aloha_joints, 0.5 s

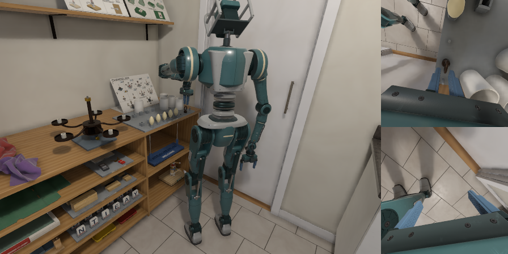R joints 2 26 -84 34 -155 9 60, 83 -329 482, 0 0 -100, 0 -100 0, 110. L joints 74 13 -96 63 -99 75 -3, 534 60 899, -1 0 -100, 83 56 -1, 20. Torso joints 501. Base. Camera -1064 561 1421, 86 -30 -41, -31 -95 5
[1.296, 0.220, -1.682, 1.100, -1.732, 1.301, -0.057, 0.18, 0.027, 0.455, -1.474, 0.587, -2.698, 0.153, 1.040, 1.00, 0.501, 0.000, 0.000, 0.000]

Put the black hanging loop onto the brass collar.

[1.261, 0.211, -1.691, 1.057, -1.750, 1.255, -0.081, 0.18, 0.026, 0.456, -1.472, 0.588, -2.700, 0.154, 1.041, 1.00, 0.501, 0.000, 0.000, 0.000]
